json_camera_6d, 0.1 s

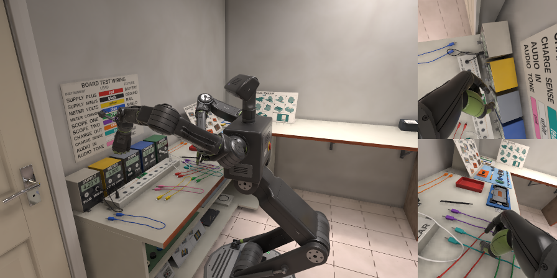R -54 134 1530, -31 80 52, 54 -30 79, 10, tips 15 29 124, 15 65 126, 7 44 75, -9 40 66, -21 39 59. L -423 39 1255, -21 24 95, 21 -93 29, 12, tips 15 -28 124, 15 -66 125, 6 -43 74, -10 -40 66, -22 -39 60. Base. Camera 665, -2 -95 -32
{"right": {"position": [-0.054, 0.134, 1.530], "rotation": [-0.787, -0.517, 0.335, 0.536, -0.304, 0.788], "gripper": 0.010, "thumb": [0.015, 0.029, 0.124], "index": [0.015, 0.065, 0.126], "middle": [0.007, 0.044, 0.075], "ring": [-0.009, 0.040, 0.066], "little": [-0.021, 0.039, 0.059]}, "left": {"position": [-0.423, 0.039, 1.255], "rotation": [-0.955, -0.260, -0.145, 0.211, -0.934, 0.287], "gripper": 0.012, "thumb": [0.015, -0.028, 0.124], "index": [0.015, -0.066, 0.125], "middle": [0.006, -0.043, 0.074], "ring": [-0.010, -0.040, 0.066], "little": [-0.022, -0.039, 0.060]}, "base": [0.000, 0.000, 0.000]}

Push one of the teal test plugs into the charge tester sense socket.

{"right": {"position": [-0.055, 0.148, 1.538], "rotation": [-0.787, -0.517, 0.336, 0.536, -0.304, 0.787], "gripper": 0.010, "thumb": [0.015, 0.029, 0.124], "index": [0.015, 0.064, 0.126], "middle": [0.007, 0.044, 0.074], "ring": [-0.009, 0.040, 0.066], "little": [-0.021, 0.039, 0.059]}, "left": {"position": [-0.423, 0.039, 1.255], "rotation": [-0.955, -0.259, -0.145, 0.210, -0.935, 0.286], "gripper": 0.012, "thumb": [0.015, -0.028, 0.124], "index": [0.015, -0.067, 0.125], "middle": [0.007, -0.043, 0.073], "ring": [-0.010, -0.040, 0.066], "little": [-0.021, -0.039, 0.059]}, "base": [0.000, 0.000, 0.000]}
